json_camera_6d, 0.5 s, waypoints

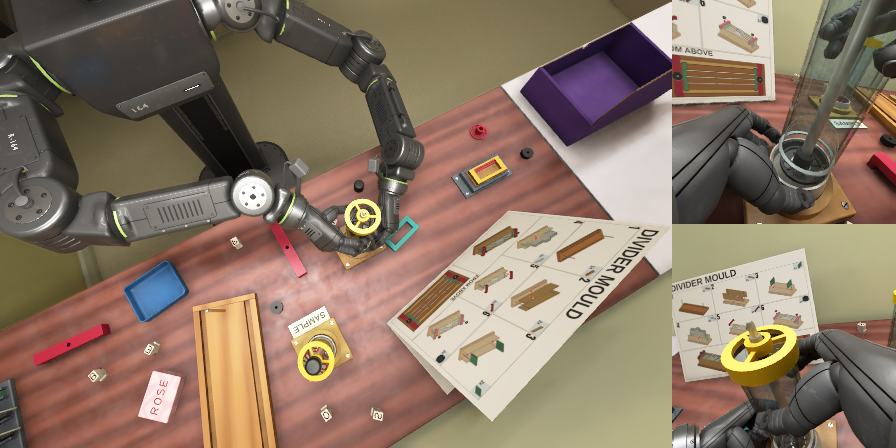R 42 3 565, 75 -14 64, 39 88 -26, 47, tips 14 9 105, 20 69 106, 5 69 105, -8 35 47, -18 35 43. L 60 27 678, -70 55 45, -50 -83 25, 35, tips 14 -7 104, 13 -71 105, 6 -38 52, -8 -34 48, -18 -34 43. Base. Camera 696, -2 -28 -96
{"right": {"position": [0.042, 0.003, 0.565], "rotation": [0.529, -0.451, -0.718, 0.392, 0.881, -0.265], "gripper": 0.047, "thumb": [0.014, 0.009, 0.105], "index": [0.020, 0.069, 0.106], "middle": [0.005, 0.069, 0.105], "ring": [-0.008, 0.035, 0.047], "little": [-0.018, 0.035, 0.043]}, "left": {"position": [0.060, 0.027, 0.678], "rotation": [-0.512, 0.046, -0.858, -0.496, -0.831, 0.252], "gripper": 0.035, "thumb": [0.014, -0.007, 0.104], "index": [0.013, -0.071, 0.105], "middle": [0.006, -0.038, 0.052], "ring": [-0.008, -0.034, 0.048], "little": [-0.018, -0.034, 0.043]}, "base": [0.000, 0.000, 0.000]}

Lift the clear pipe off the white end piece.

{"right": {"position": [0.042, -0.008, 0.527], "rotation": [0.527, -0.453, -0.719, 0.392, 0.880, -0.267], "gripper": 0.033, "thumb": [0.015, 0.040, 0.097], "index": [0.019, 0.053, 0.103], "middle": [0.004, 0.053, 0.101], "ring": [-0.008, 0.035, 0.047], "little": [-0.018, 0.034, 0.043]}, "left": {"position": [0.060, 0.028, 0.679], "rotation": [-0.513, 0.048, -0.857, -0.496, -0.832, 0.251], "gripper": 0.039, "thumb": [0.015, -0.004, 0.104], "index": [0.013, -0.075, 0.105], "middle": [0.006, -0.038, 0.052], "ring": [-0.008, -0.034, 0.047], "little": [-0.018, -0.034, 0.043]}, "base": [0.000, 0.001, 0.000]}
